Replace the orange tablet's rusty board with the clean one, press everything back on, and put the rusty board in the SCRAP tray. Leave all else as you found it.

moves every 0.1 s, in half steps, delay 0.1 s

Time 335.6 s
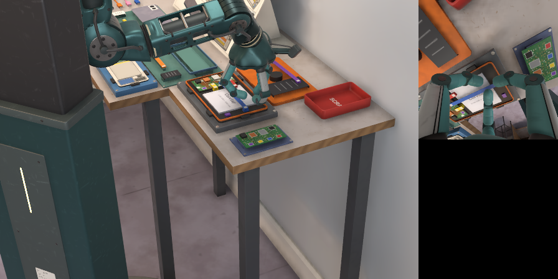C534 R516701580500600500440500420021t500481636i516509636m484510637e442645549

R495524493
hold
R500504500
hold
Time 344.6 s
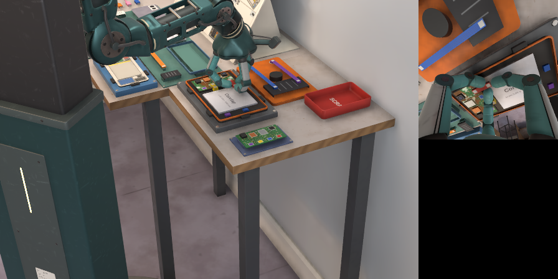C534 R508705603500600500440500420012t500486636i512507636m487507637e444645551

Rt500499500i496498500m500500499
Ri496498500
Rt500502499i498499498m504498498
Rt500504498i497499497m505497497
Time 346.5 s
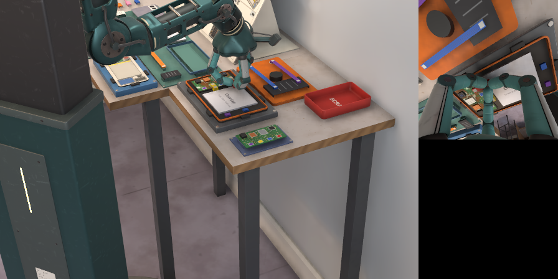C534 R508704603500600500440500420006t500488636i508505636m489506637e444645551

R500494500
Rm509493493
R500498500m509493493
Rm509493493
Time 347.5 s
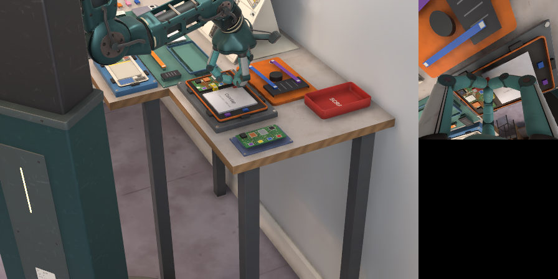C534 R508702602500600500441500419006t500488636i508505636m489506637e443645551

R481494443500494500500i494496496m508494494
R476498427500492500500i494496496m507494494
R475502423500492500500t500506495i494496496m507494493
R479506433500494500500i494496496m507494494
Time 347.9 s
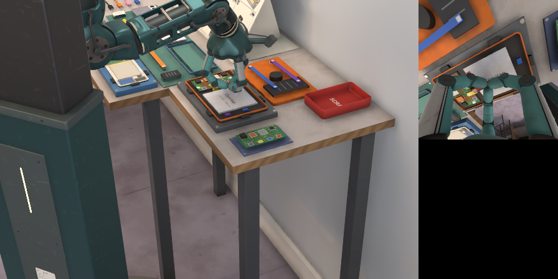C534 R505700591500600500444500417006t500488636i508505636m489506637e436645546

R484512450500496500500i495496496m507494493
R490518471498496500500i495496496m507494494
R495520487i495496496m507493493
R499518496t500505496i497498498m505495495
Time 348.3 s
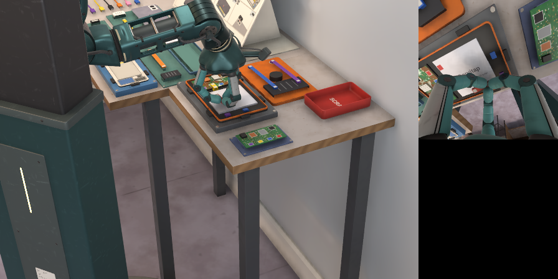C534 R501702580500600501447501415006t500488636i508505636m489506637e429644545

R500514500i497498498m505495495
Rm505495495
Ri497497498m505495495
R500502500i496497498m506494495
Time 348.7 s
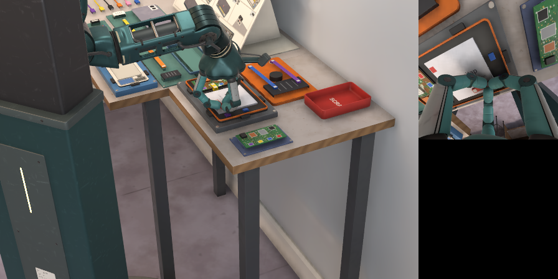C534 R501705580500600500448500415006t500488636i509505636m489506636e429644545

Rt500506496i495496497m507493494
Rt500503498i497498498m504496497
Rt500501500i499500500m501500500
Rt500499500i501500500m499500500
Rt500498500i502501500m498501500
Rt500497500i503502500m497502500
Rt500496500i503502500m497502500
Rt500496500i503502500m497502500
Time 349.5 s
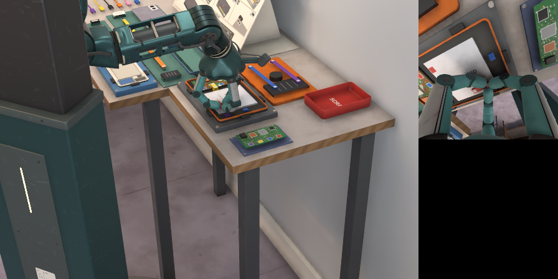C534 R501705580500600500448500415010t500487636i510506636m487507636e429644545

Ri504502500m499501500
hold
hold
R500496500
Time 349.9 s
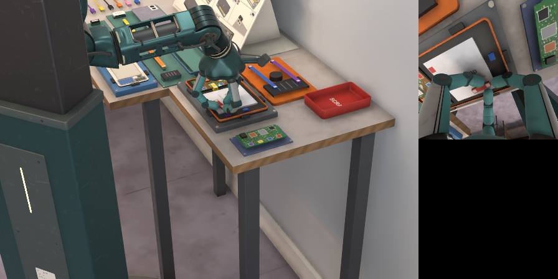C534 R501705580500600500448500415017t500483636i514508636m485509636e429644545

R500490500
R499482504
R497478515500502500500
R495478536500504500500
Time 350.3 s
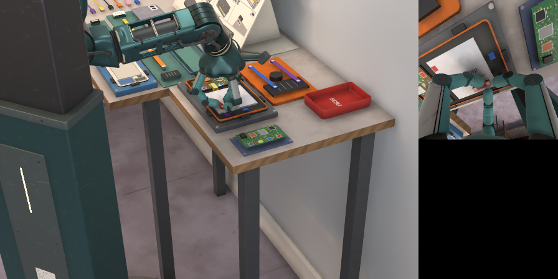C534 R501703580500600500448500415018t500483636i515508636m485509636e429644545

R489486561500506500500
R486494578500508500500
R485504582502508500500
R487514570502508500500
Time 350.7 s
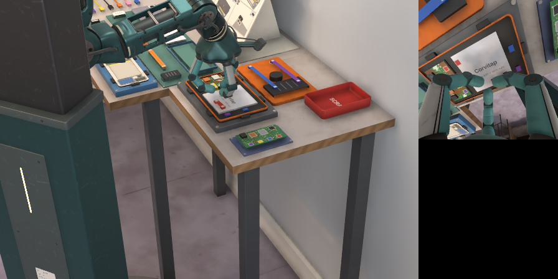C534 R499700589500600500445500417018t500483636i515508636m485509636e432644544

R492522544
R496524521500504500500
R497520507
R498514502
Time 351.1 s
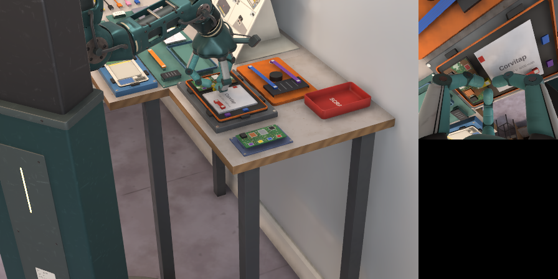C534 R497704602500600500441500419018t500483636i515508636m485509636e436645545

hold
Ri500500501
Rt500500501
hold
Rt500505501i496498501m504498501
hold
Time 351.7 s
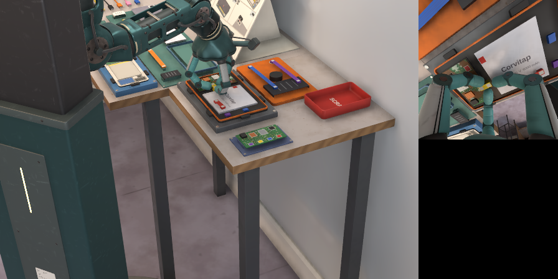C534 R497706602500600500440500420017t500483636i514508636m485508636e436645545

Rt500505500i496498500m504498500
R500504498t500505500i496497500m499500500
Rt500499500i496497500m499500500
Rt500500499i499499499m502499499
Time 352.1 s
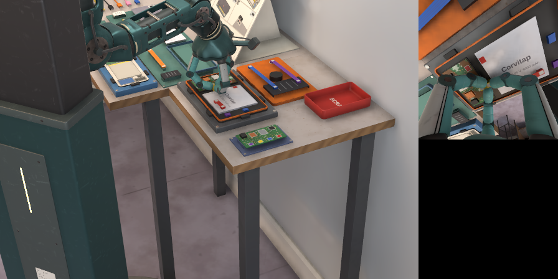C534 R497705602501600500440501420009t500488637i510506637m487507637e436645545

Rt500502498i497498497m506496497
hold
R500502500
R500498500m504498498
R500496500
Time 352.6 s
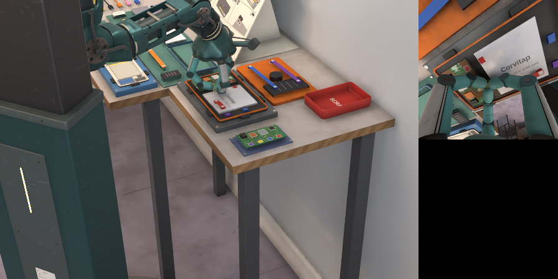C534 R497705602500600500440500420007t500488636i509505635m489506636e436645545

hold
R500498500
R500496500t500504498i497498498m504497497
Rt500505497i496497497m506496496
R500496500i495497497m506496496
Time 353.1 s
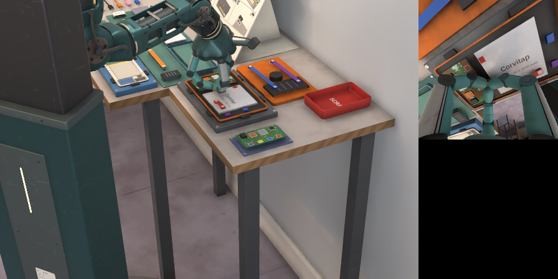C534 R497705602500600500440500420007t500488636i509505635m489506636e436645545

Rt500506496i494496496m507495495
R500494500m508495494
Rt500507495i493496494m508494493
R500496500i492495494m509494493
R500498500t500505496i495497496m506495495
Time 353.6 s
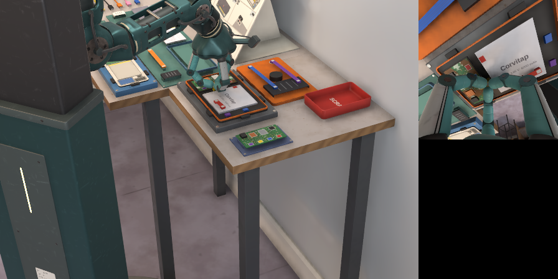C534 R497704602501600500440500420006t500488637i509505636m489506636e436645545

R500496500m506495495
R500496500m506495495
R500494500m506495495
R500494500
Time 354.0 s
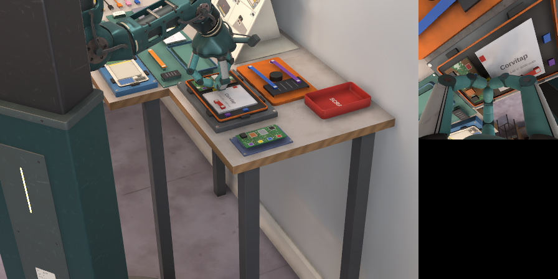C534 R497703602500600500440500420006t500488637i509505636m489506636e436645545

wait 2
Rm506495495
Rm506495495
R502496498m506495495
R507488495i496497497m505495496
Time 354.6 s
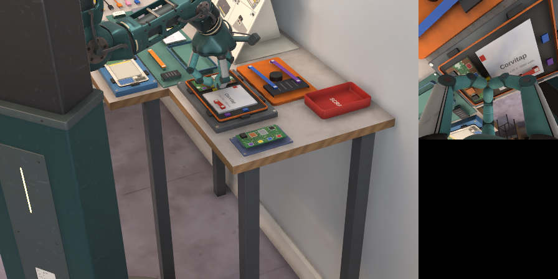C534 R497703602500600500440500420006t500488637i509505636m489506636e436645545

R516486487i496497497m505495496
R530492474i496497497m505495496
R535502469i496497497m505495496
R528516476i496497497m505495496
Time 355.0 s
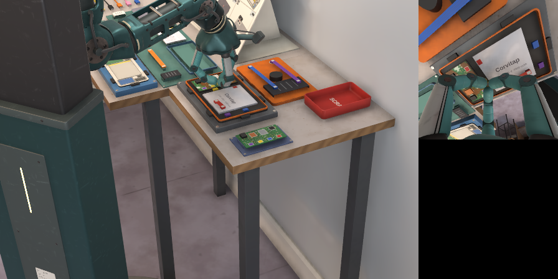C534 R500700599500600500440500420006t500488637i509505636m489506636e436645546

R516522487m505495496
R507522495m505495496
R502516500i497497498m505495496
Ri497497498m505495496
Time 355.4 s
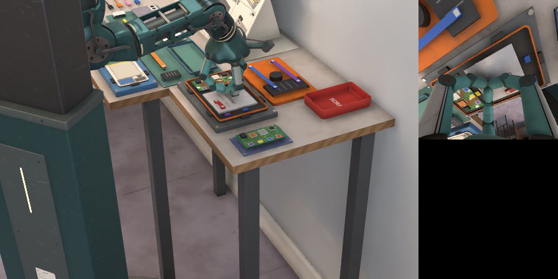C534 R504704595500600500440500420006t500488637i509505636m489506636e437645547

R498504500i496497497m505495496
Ri495496496m506494495
Rt500506496i495496496m506494495
R500500500i494496496m507494495
Ri494496496m507493495
Ri494496495m507493494
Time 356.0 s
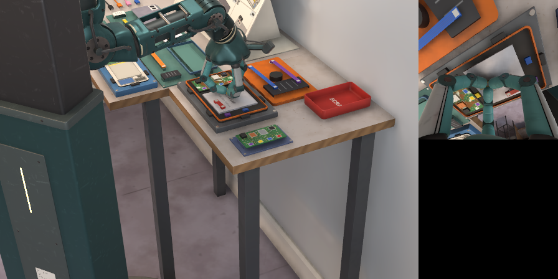C534 R504705595500600500440500420006t500488637i509505636m489506636e437645547

Ri494496495m507493494
R500500500i494496495m507493494
Ri494496495m507493494
Ri494496495m507493494
Ri494496495m507493494
Rt500505497i496497497m505495496
Rt500502499i499499499m502498499
Rt500499500i501500500m499500500
Rt500498500i501501500m499501500
Rt500497500i502501500m498501500
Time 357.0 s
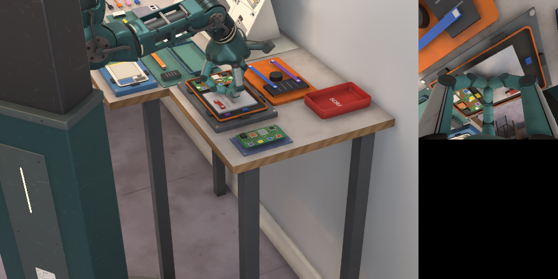C534 R505705595500600500440500420006t500488637i509505636m489506636e438645547

Rt500496500i505503500m496502500
Rt500494500i507504500m495503500
hold
hold
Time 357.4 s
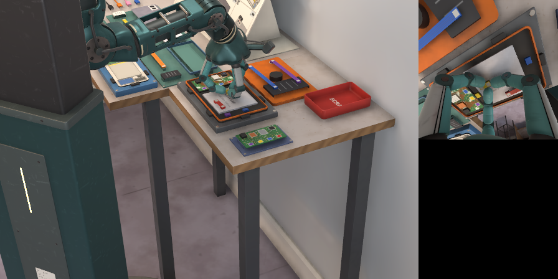C534 R505705595500600500440500420013t500485637i512507636m487508636e438645547

hold
R500498500
R498494500
R498488500500498500500
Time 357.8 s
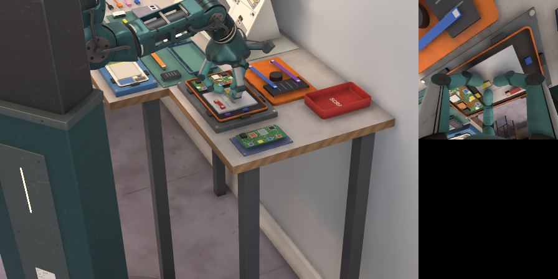C534 R505704595500600500440500420022t500481637i517510636m483510636e438645547

R498486502500490500500
R501486504500480500500
R500490508500470500500
R498494513500464502500
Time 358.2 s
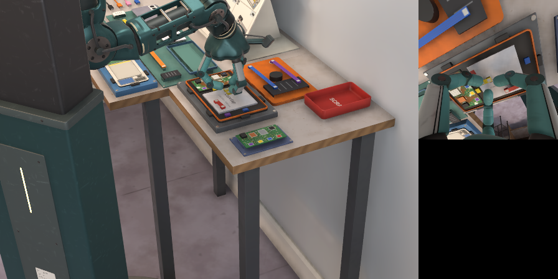C534 R504702596500600500446500416022t500481637i517510636m483510636e438645547

R499498516500462502500
R499498518500464500500
R498500519500464500500
R498500519500462500500
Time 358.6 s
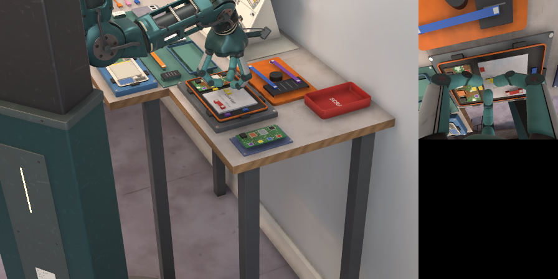C534 R504701599500600500470500404022t500481637i517510636m483510636e442645549

R499500518500462500500
R499500516500462502500
R498500519500462502500
R498500519500462500500
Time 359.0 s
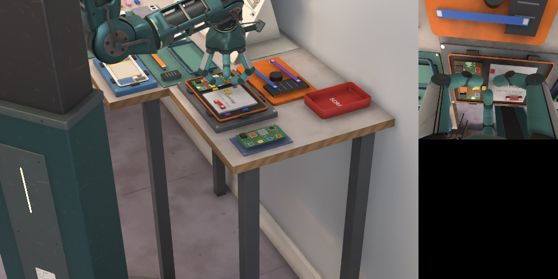C534 R503701603500600500502500400022t500481637i517510636m483510636e446645552

R498500519500464500500
R499498518500464500500
R499500516500462500500
R499500518502462502500
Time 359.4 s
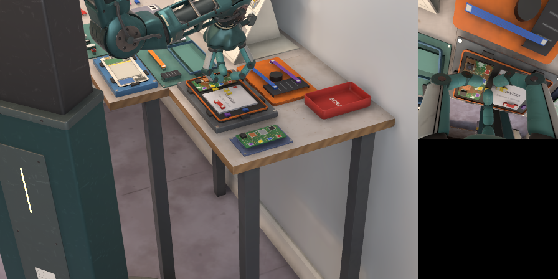C534 R503701607501600500529499404022t500481637i517510636m483510636e451644555

R498500519500462502500
R498498519500462500500
R498500519500462500500
R497500517500464500500
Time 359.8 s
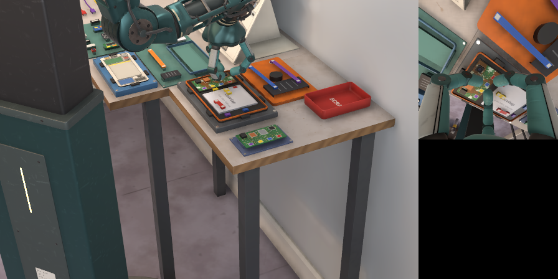C534 R503701611500600500554500416022t500481637i517510636m483510636e457643559

R499500518500464500500
R499500518500462500500
R499500518500462500500
R497502517500462502500
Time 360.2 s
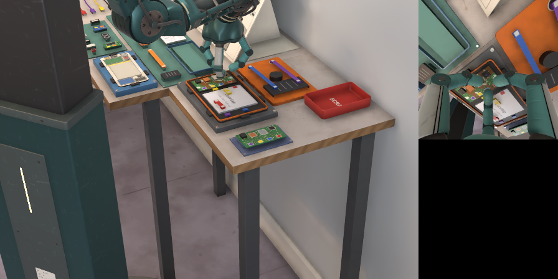C534 R502701615500600500575500434022t500481637i517510636m483510636e462641564

R496508513498462502500
R500512508500464500500
R501512504500470500500
R500512502500478500500
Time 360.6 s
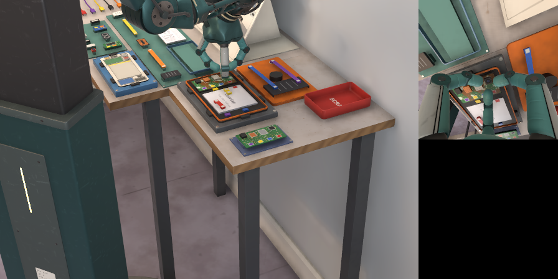C534 R502703617500600500590500456022t500481637i517510636m483510636e466638569

R500514500500488500500
R500516500
R500510500
hold
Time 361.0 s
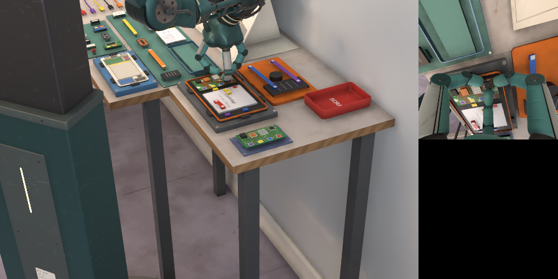C534 R502706618500600500593500463021t500481636i517510636m484509636e468637570

hold
Rt500505501i496498501m504498501
hold
Ri496498500
Rt500499500i496497500m504498500
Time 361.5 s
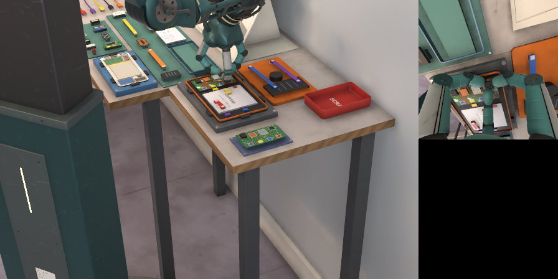C534 R502705618500600500593500463016t500484636i514508636m486508636e468637570

Ri496497500m504498500
Ri496498500m500500501
Rt500503498i498499498m503498498
Rt500508496i492496494m508495494
Rt500511493i487493489m513492489
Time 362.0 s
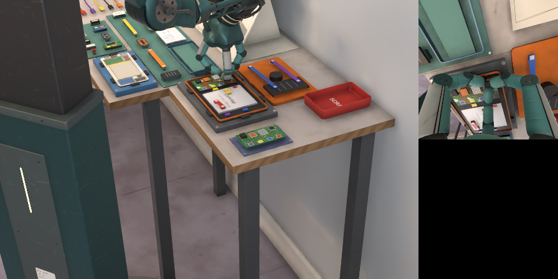C534 R502706618500600500593500463012t500484636i511506636m488507636e468637571

Ri486492489m514492489
hold
R498500498t500510494
R498498498m515492489
Ri486492488
hold
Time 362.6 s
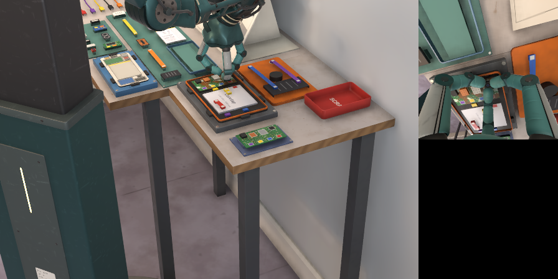C534 R502705618500600500593500463011t500485636i511506636m488507636e468637570

R498498498500500500500
R500498500
R500500500
hold
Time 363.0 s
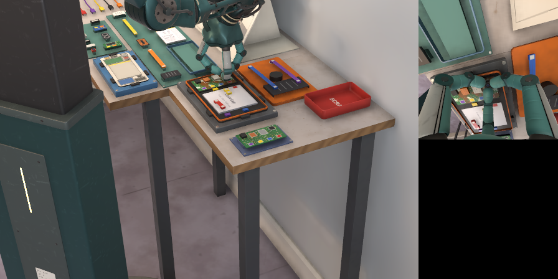C534 R502705618500600500593500463011t500485636i511506636m488507637e468637570

R500498500
hold
R500498500i486493488m515492487
R500498500
hold
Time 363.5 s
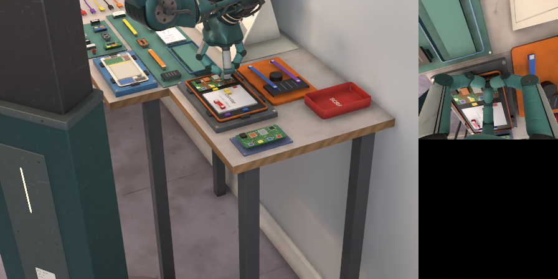C534 R502705618500600500593500463011t500485636i511506636m488507637e468637570

R500498500
R500496500
hold
R500498500i486493488m515493487
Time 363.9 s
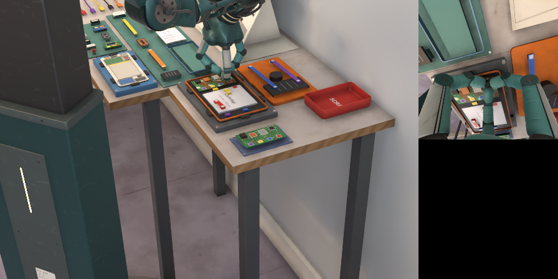C534 R502704618500600500593500463011t500485636i511506636m488507637e468637570

R500498500i486493488m515493487
R500496500i485493488m516493487
Ri485493488m516493487
R500496500i485493488m516493487
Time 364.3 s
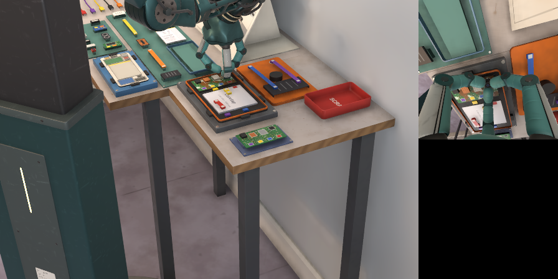C534 R502704618500600500593500463011t500485636i511506636m488507637e468637570

Ri485493488m516493487
Ri485493488m516493487
Ri485493488m516493487
Ri485493488m516493487
Ri485493488m516493487
R500496498500502500500t500509495i487495490m514494489
R499492496500506500500t500508495i488495491m514495489
